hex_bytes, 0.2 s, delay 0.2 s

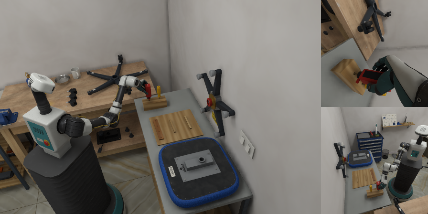R -193 1166 1608, 57 81 11, -27 6 96, 47, tips 16 16 125, 20 78 126, 3 77 125, -13 75 122, -28 76 110. Base. Camera 1337, -4 64 77, 100 7 0

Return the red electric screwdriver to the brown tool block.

8008008008008008002557F280980580D7F28088008008008008008007FE8157F4800800800
